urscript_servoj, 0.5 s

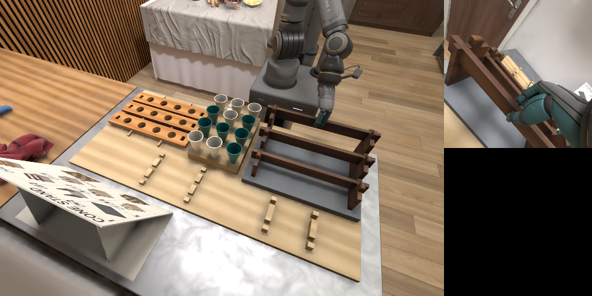R joints -30 -11 8 137 -39 28 65, 363 183 155, -1 2 -100, 100 8 -1, 10, tips 13 29 106, 18 52 106, 3 51 106. Torso joints 515. Base. Camera 955 96 636, -59 -24 -77, -39 92 1
servoj([-0.5277, -0.1872, 0.1314, 2.3866, -0.6845, 0.4840, 1.1336])
rq_move(222)
set_thumb([0.013, 0.029, 0.106])
set_index([0.018, 0.052, 0.106])
set_middle([0.003, 0.051, 0.106])
set_torso([0.515])
set_base([0.000, 0.000, 0.0000])

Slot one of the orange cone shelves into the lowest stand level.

servoj([-0.5678, -0.2908, 0.0431, 2.3267, -0.5186, 0.5998, 0.8992])
rq_move(116)
set_thumb([0.013, 0.010, 0.104])
set_index([0.018, 0.070, 0.105])
set_middle([0.003, 0.071, 0.105])
